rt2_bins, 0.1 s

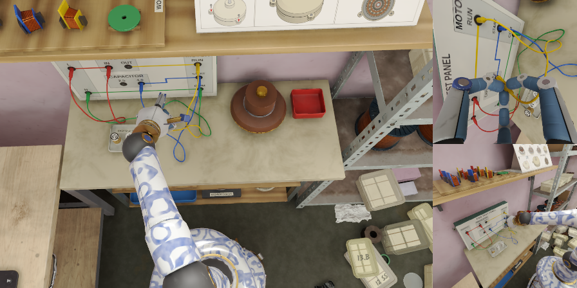R 540 86 220, 73 -15 -66, -58 38 -73, 8, tips 0 -10 129, 12 5 132, -12 5 132. Base. Camera 55 -16 1129, 36 -4 -93, -13 -99 -1

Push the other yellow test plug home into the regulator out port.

0 139 142 127 129 125 141 255 128 128 128 128 128 128 128 128 128 128 128 128
